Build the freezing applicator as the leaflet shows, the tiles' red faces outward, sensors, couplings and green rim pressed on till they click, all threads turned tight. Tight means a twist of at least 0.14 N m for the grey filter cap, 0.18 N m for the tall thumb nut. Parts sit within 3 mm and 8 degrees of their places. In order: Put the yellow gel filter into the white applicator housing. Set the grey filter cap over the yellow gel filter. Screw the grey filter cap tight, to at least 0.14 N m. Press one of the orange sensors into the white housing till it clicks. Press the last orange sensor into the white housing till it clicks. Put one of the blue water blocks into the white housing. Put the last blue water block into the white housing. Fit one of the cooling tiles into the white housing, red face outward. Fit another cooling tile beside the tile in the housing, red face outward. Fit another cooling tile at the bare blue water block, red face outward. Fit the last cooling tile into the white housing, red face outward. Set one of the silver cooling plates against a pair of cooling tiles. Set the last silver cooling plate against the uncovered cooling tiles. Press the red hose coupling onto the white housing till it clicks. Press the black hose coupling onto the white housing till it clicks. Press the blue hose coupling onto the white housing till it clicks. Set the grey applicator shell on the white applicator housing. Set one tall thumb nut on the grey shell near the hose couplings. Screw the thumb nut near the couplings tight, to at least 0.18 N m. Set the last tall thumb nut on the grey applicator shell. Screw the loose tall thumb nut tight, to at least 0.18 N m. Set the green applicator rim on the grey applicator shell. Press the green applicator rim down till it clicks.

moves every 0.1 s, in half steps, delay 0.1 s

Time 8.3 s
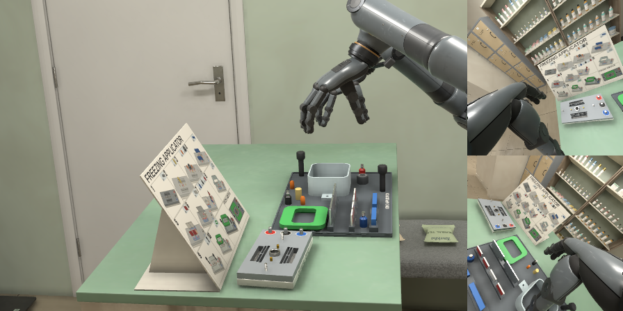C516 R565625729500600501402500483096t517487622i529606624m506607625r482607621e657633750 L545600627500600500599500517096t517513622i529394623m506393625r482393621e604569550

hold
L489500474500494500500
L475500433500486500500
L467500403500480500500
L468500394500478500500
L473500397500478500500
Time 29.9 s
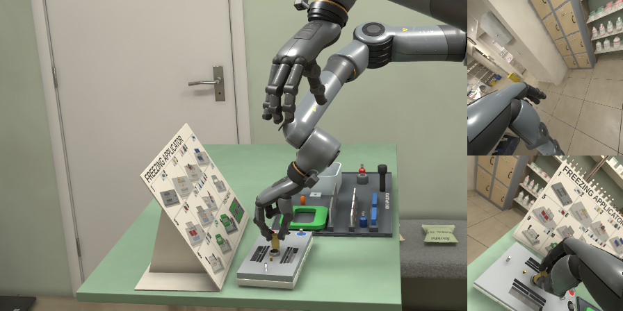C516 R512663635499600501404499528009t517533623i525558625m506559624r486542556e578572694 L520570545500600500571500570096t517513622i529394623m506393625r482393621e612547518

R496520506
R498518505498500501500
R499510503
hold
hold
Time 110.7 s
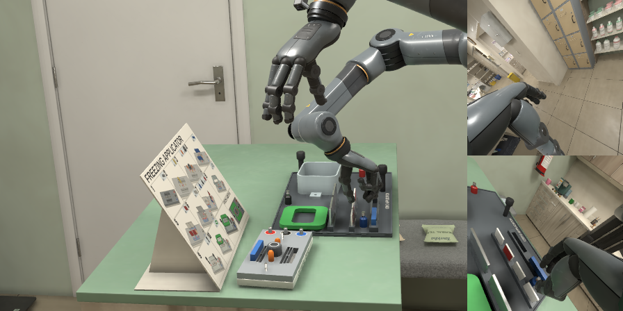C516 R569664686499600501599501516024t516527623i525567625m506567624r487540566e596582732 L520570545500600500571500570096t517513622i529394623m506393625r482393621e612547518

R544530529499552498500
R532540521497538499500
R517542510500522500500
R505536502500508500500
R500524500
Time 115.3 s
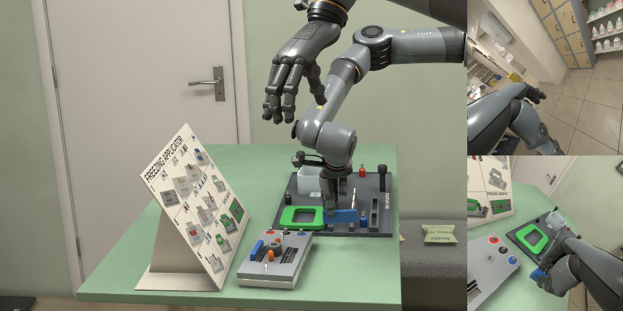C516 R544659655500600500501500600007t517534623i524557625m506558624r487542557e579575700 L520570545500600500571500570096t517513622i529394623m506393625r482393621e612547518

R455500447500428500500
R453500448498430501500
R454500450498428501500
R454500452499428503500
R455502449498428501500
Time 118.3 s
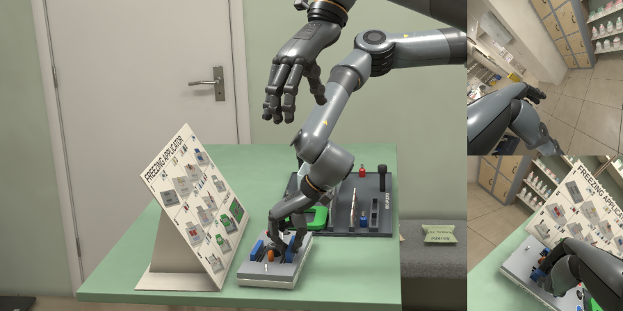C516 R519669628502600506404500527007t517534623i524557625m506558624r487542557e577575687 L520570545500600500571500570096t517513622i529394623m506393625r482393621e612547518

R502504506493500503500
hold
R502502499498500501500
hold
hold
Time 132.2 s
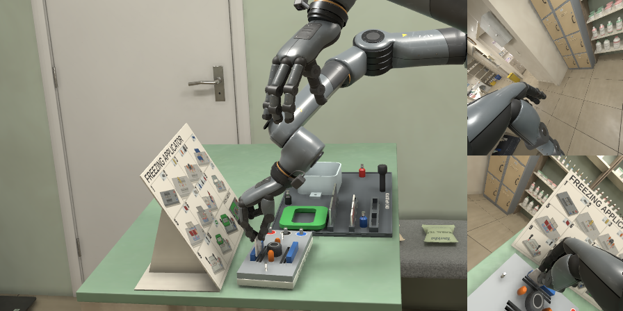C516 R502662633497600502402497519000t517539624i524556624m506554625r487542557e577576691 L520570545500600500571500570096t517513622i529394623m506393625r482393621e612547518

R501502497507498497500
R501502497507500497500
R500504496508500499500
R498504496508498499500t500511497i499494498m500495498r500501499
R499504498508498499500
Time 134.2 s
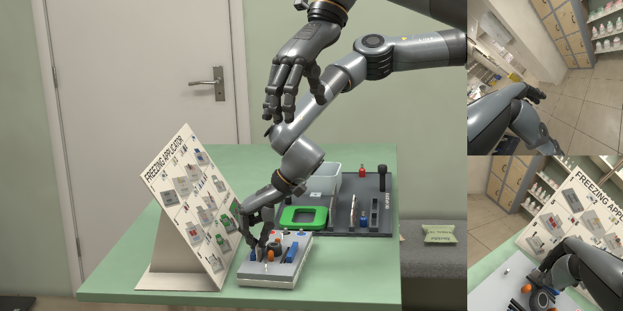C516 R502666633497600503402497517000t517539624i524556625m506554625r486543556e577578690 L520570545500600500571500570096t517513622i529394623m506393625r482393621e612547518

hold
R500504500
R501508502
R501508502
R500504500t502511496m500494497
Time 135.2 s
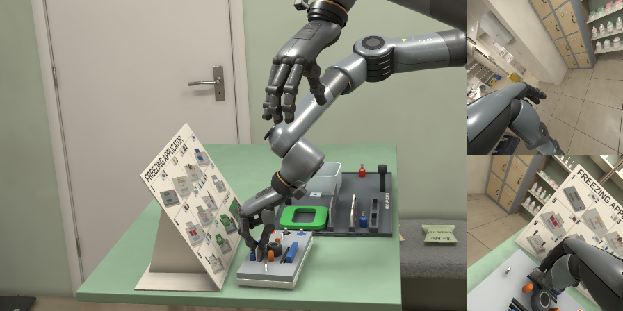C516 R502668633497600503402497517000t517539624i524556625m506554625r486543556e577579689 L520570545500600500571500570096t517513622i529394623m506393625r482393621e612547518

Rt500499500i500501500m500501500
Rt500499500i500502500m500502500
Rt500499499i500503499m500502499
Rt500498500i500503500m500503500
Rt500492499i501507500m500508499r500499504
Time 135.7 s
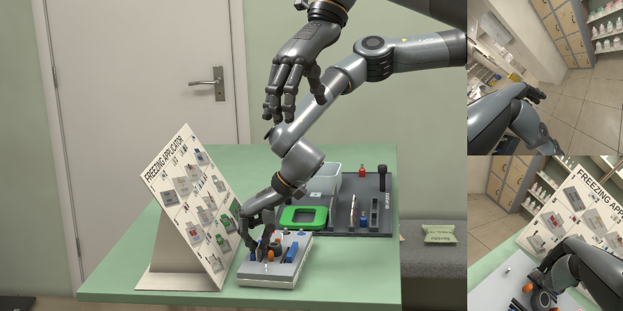C516 R502668633497600503402497517004t517537624i525559624m506557625r486543556e577579689 L520570545500600500571500570096t517513622i529394623m506393625r482393621e612547518

Rt500493500i500505501r500499505
Ri500503500r500500506
Rm500501500r500499505
Rr500499505
hold
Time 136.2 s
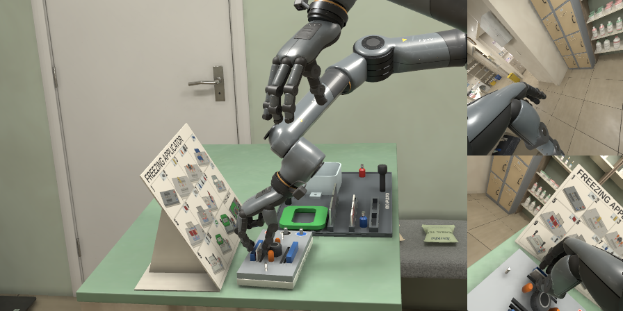C516 R502668633497600503402497517018t517530624i525564625m506564625r487541564e577579689 L520570545500600500571500570096t517513622i529394623m506393625r482393621e612547518

Rr500499502
hold
R501490502
R501476502
R507468508
R522468521
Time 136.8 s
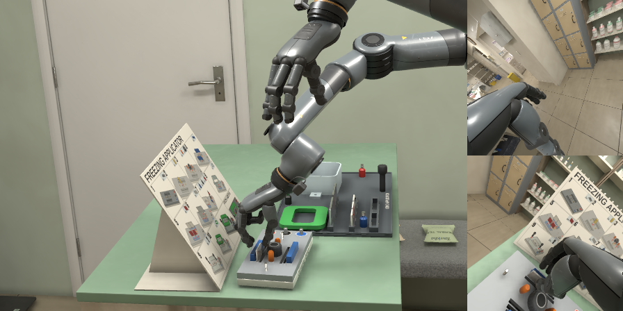C516 R502665633497600503402497517018t517530624i525564625m506564625r487540566e577578690 L520570545500600500571500570096t517513622i529394623m506393625r482393621e612547518

R538474545
R554484564497500499500
R566492577
R570498582499502498500
R569500580
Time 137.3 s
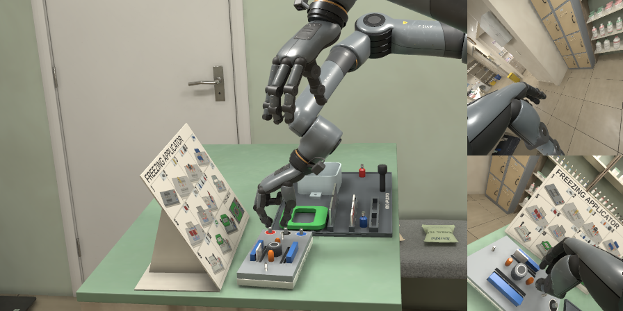C516 R515660648497600501402497517018t517530624i525564625m506564625r487540566e581568706 L520570545500600500571500570096t517513622i529394623m506393625r482393621e612547518

R569500578
R569500578
R571500579498502496500
R569502580
R569502580
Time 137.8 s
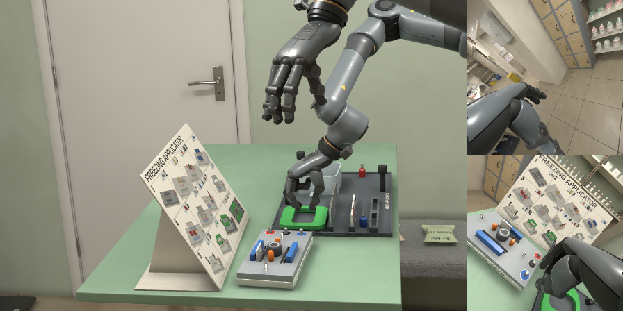C516 R534660669498600501402498519018t517530624i525564625m506564625r487540566e593562727 L520570545500600500571500570096t517513622i529394623m506393625r482393621e612547518

R569502580
R569500580
R569502578499502498500
R569504578
R569508578
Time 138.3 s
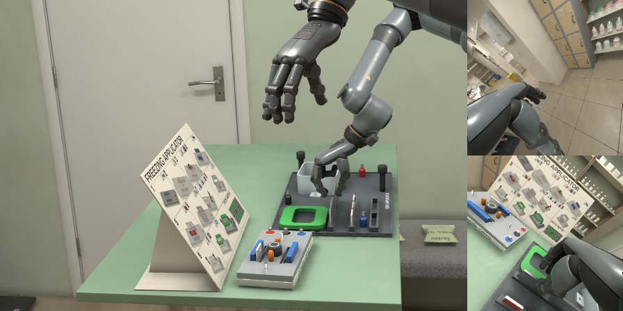C516 R552660690498600500402498519018t517530624i525564625m506564625r487540566e614558744 L520570545500600500571500570096t517513622i529394623m506393625r482393621e612547518

R565516575501500497500
R554526562
R538536545499502498500
R523542525
R508538510
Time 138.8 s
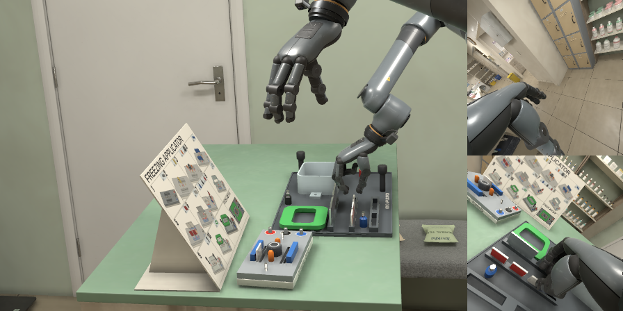C516 R567667707500600500402500520018t517530624i525564625m506564625r487540566e634559752 L521570545500600500571500570096t517513622i529394623m506393625r482393621e612547518

R501528502
R500514500
R500504500
hold
hold
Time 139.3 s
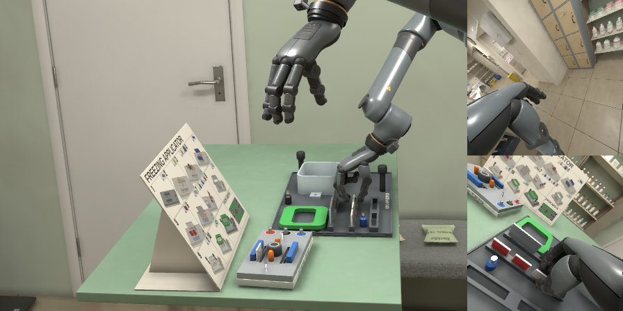C516 R567672707500600500402500520018t517530624i525564625m506564625r487540566e631561752 L520570545500600500571500570096t517513622i529394623m506393625r482393621e612547518

hold
hold
Rt500506500i500495500m500495500
hold
Rt500506500i500495500m500495500
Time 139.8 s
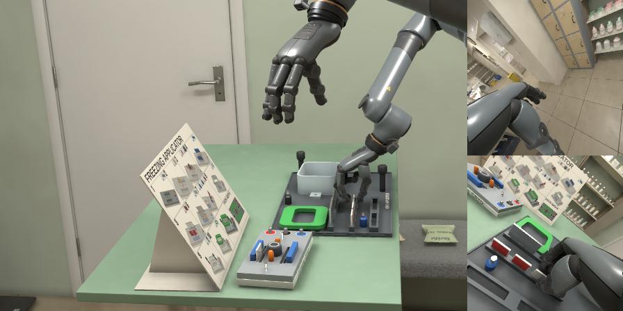C516 R567672707500600500402500520013t517532624i525562625m506561625r487540566e631561752 L520570545500600500571500570096t517513622i529394623m506393625r482393621e612547518

Rt500506500i500495500m500495500
Rt500505500i500495500m500495500
Rt500506500i500495500m500495500
Rt500502499m500499499
Rt501506498i500498499m500498499
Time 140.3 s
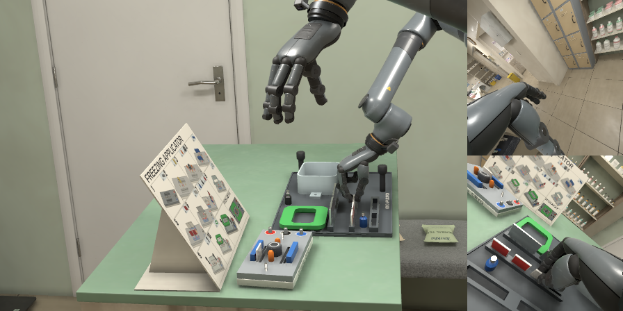C516 R567672707500600500402500520001t517538625i524555625m506555625r487540566e631561752 L520570545500600500571500570096t517513622i529394623m506393625r482393621e612547518

Rt501510496i500497498m500496498r500500497
Rt501513496i500496498m500495498
Rt501511496i500495498m500495497r500500497
R500494500t501511496i500494498m500494497r500500497
R500484500r500500497
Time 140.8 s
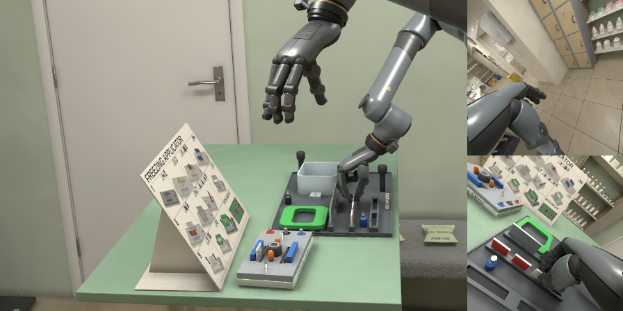C516 R567672707500600500402500520000t517540624i524556625m506556625r487540563e631561752 L520570545500600500571500570096t517513622i529394623m506393625r482393621e612547518

R500478500r500500497
R502476499
R499462498r500501497
R496442495
R489424489
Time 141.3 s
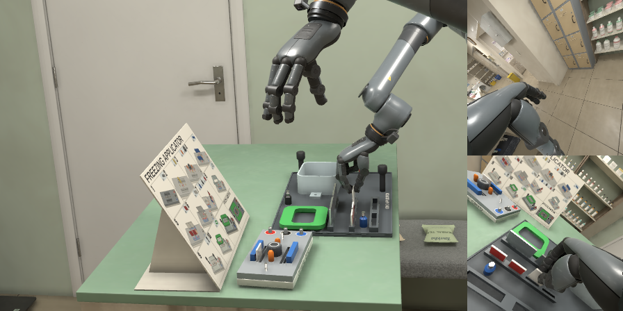C516 R567664707500600500402500520000t517540623i524556625m506555625r487541558e636559752 L520570545500600500571500570096t517513622i529394623m506393625r482393621e612547518

R478414477r500501499
R462418459
R445432445500500500500
R433454432e410482474
R427474426500502500500e392478462
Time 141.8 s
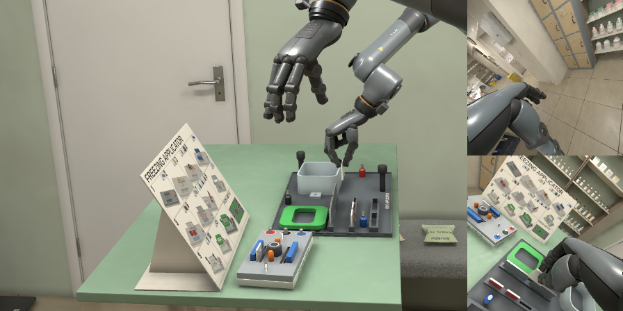C516 R557643697499600500402499520000t517540623i524556625m506555625r487542557e637555752 L521570545500600500571500570096t517513622i529394623m506393625r482393621e612547518

R426488424
R427496422501502502500
R427498422
R427498422499502503500
R428500424
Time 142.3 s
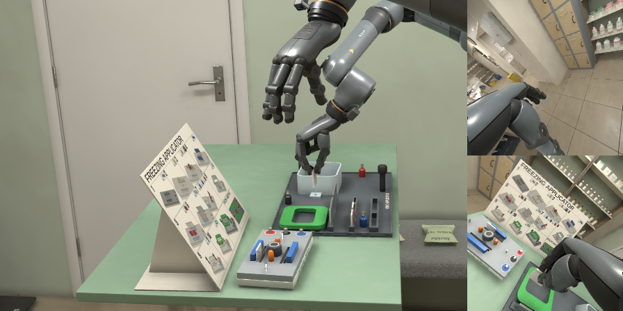C516 R537641677499600501402499522000t517540623i524556625m506555625r487542557e609552738 L520570545500600500571500570096t517513622i529394623m506393625r482393621e612547518

R427500422
R426502424501502502500
R426506424
R429516427e445524419
R433530432499502503500
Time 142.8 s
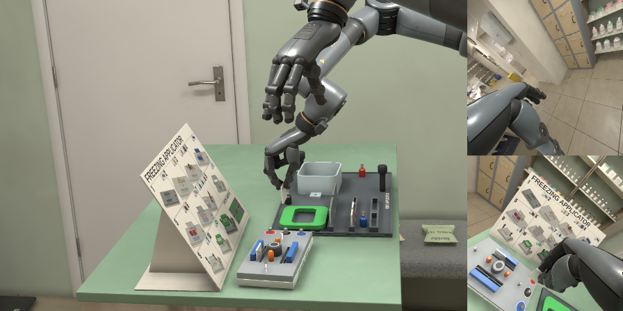C516 R517642656499600501403499524000t517540623i524556625m506555625r487542557e589557719 L520570545500600500571500570096t517513622i529394623m506393625r482393621e612547518

R444542443
R460554460
R476554479
R489546494
R496530502
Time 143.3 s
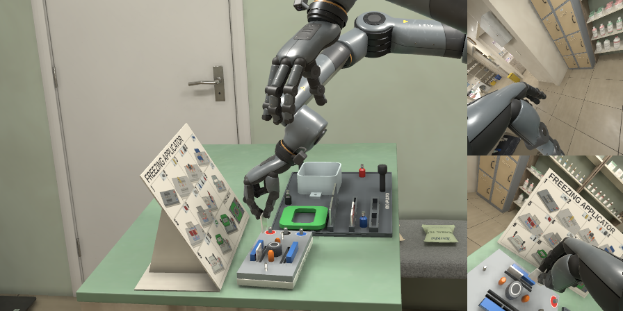C516 R506655643499600501403499524000t517540623i524556625m506555625r487542557e580567701 L520570545500600500571500570096t517513622i529394623m506393625r482393621e612547518

R501516502
hold
hold
hold
hold
R501504502499500503500
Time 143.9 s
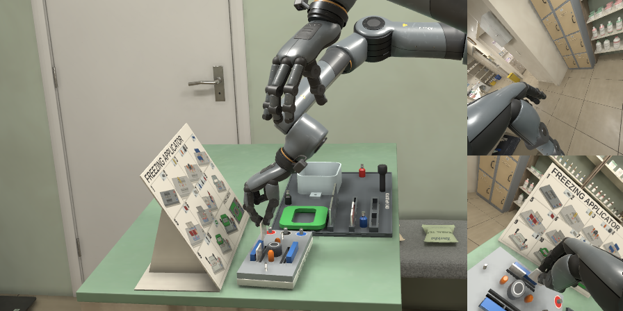C516 R506658644498600500403498524000t517540623i524556625m506555625r487542557e579569700 L520570545500600500571500570096t517513622i529394623m506393625r482393621e612547518

R503510501496500506500
R503514503494500507500t502510497r500501499
R502512504493500505500
R502512504491500504500
R502514504490500502500
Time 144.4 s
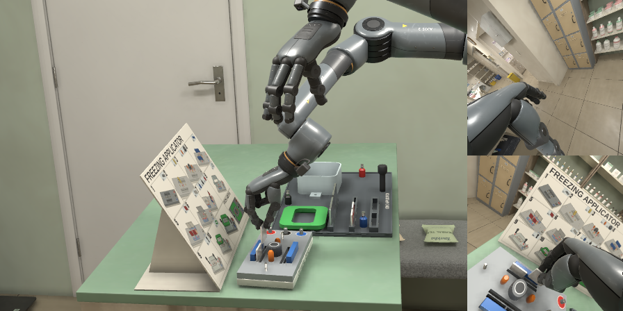C516 R506660644494600497403495525000t517539624i524556625m506555624r486543556e580570702 L520570545500600500571500570096t517513622i529394623m506393625r482393621e612547518

R502516504490500502500
R498518501492500501500
R498516501496500502500
R498512501
R500506504
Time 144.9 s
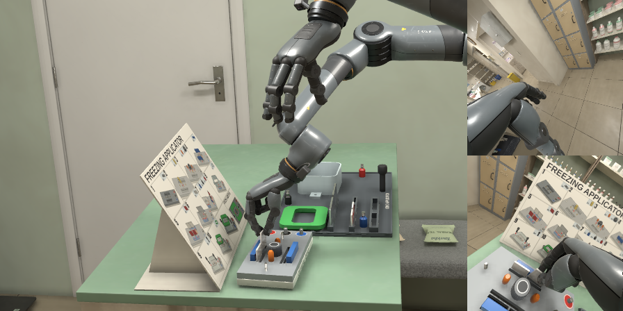C516 R506664644492599489403495525000t517539624i524556625m506555624r486543556e580573704 L520570545500600500571500570096t517513622i529394623m506393625r482393621e612547518

R500502506
R500502500506500498500
R500502494514500497500
R499504492517500495500
R499504492516500496500
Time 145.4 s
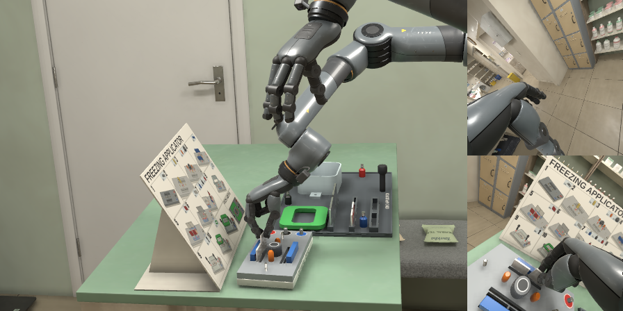C516 R505666645494600494403495525000t517539624i524556625m506555624r486543556e580574702 L520570545500600500571500570096t517513622i529394623m506393625r482393621e612547518

R500502496
hold
hold
R500500500
hold
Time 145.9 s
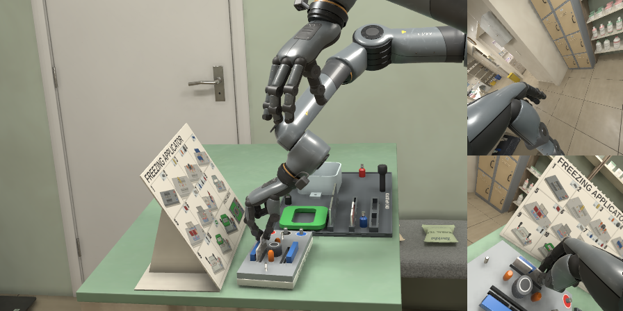C516 R505666644496600501403495524000t517539624i524556625m506555624r486543556e579574698 L520570545500600500571500570096t517513622i529394623m506393625r482393621e612547518

hold
R500506500
R500510500
R500508500
hold
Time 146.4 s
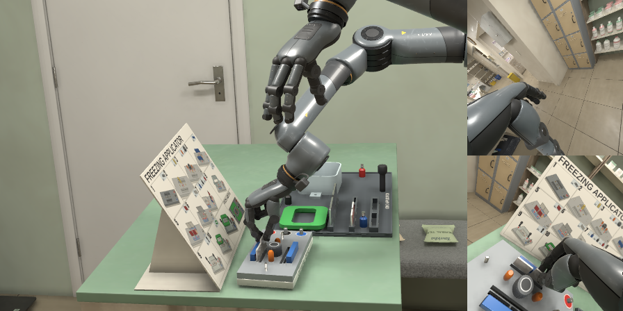C516 R505668644496600501403495524000t517539624i524556625m506555624r486543556e579575698 L520570545500600500571500570096t517513622i529394623m506393625r482393621e612547518

hold
hold
Rt500505498i500497499m500498499
Rt500501500i500499500m500499500
Rt500499500i500501500m500501500
Rt500499500i500502500m500502500
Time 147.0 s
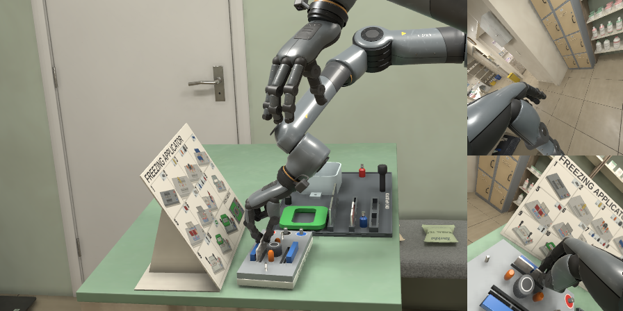C516 R505668644496600501403495524001t517538624i524556625m506555625r486543556e578575698 L520570545500600500571500570096t517513622i529394623m506393625r482393621e612547518

Rt500498500i500503500m500503500
Rt500497500i500503500m500503500
Rt500493500i501506500m500506500r500499504
Rr500497506
Rr500498507
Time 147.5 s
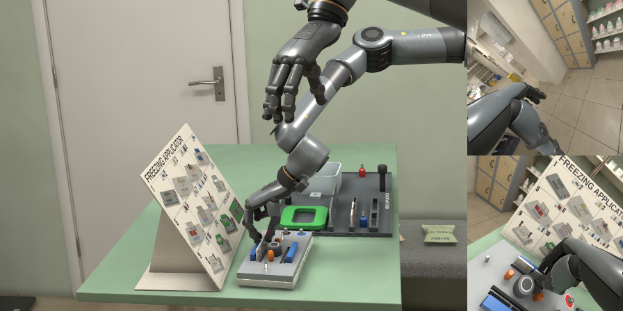C516 R505668644495600501403495524009t517534624i525560625m506560625r486543557e578575698 L520570545500600500571500570096t517513622i529394623m506393625r482393621e612547518

Ri500501500r500499506
Rr500500504
Rr500500503
hold
hold
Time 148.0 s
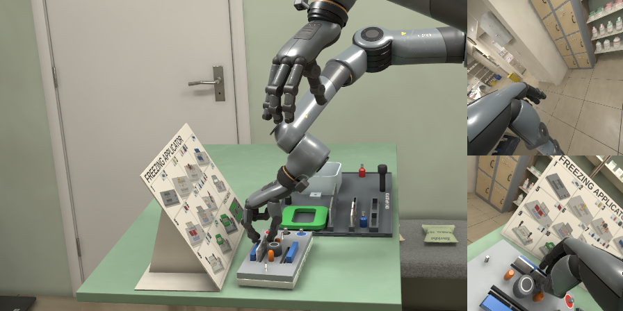C516 R505668644495600501403495524017t517530624i525564625m506563625r487540567e578575698 L520570545500600500571500570096t517513622i529394623m506393625r482393621e612547518

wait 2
R502490499
R502476499
R510468509
R524470522
R545474540499498498500
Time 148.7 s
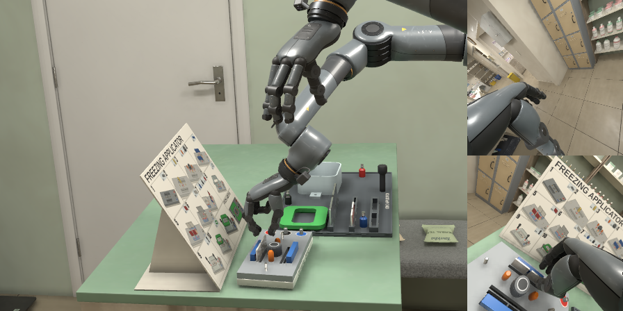C516 R507663645495600501403495524017t517530624i525564625m506563625r487540567e579572700 L520570545500600500571500570096t517513622i529394623m506393625r482393621e612547518

R565484558
R576492568501498497500
R581498571
R583500570501498497500
R583500570
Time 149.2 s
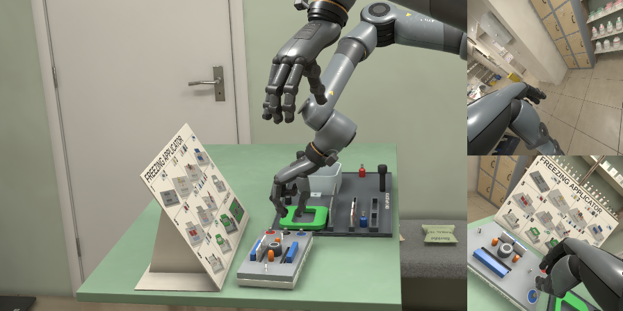C516 R525660661496600500403496523017t517530624i525564625m506563625r487540567e587563717 L520570545500600500571500570096t517513622i529394623m506393625r482393621e612547518

R580500569500498496500
R581500571
R581502571e566480561
R581504571499500498500e571484557
R579508567499498498500
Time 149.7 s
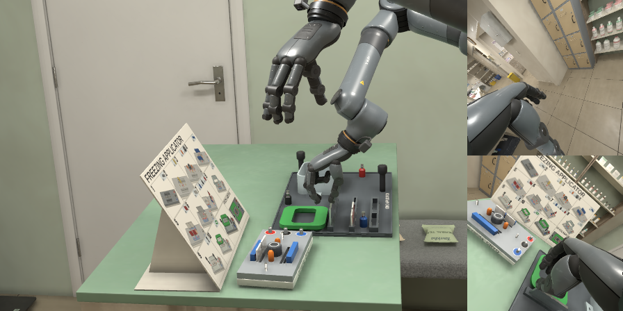C516 R547660680498600500402498521017t517530624i525564625m506563625r487540567e602558735 L520570545500600500571500570096t517513622i529394623m506393625r482393621e612547518

R577514566501498497500
R564526556
R547536541501500497500
R528540525
R511540511499500498500
